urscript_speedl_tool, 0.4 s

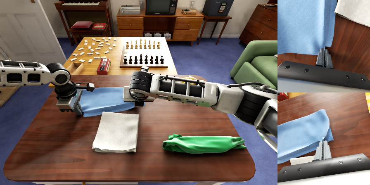R -5 423 364, -5 88 47, 100 4 3, 2. L -265 463 331, 0 100 0, 0 0 -100, 2. Base. Head 0 46. Camera 1276, 0 72 70, 100 0 0

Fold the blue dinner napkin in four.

speedl(in_tool([0.009, 0.005, -0.004, 0.03, -0.01, 0.13]), a=5) # right
rq_move(246) # right
speedl(in_tool([-0.001, -0.013, -0.022, 0.05, 0.04, 0.00]), a=5) # left
rq_move(246) # left
set_base([0.000, 0.000, 0.000])
set_head([0.00, 0.00])
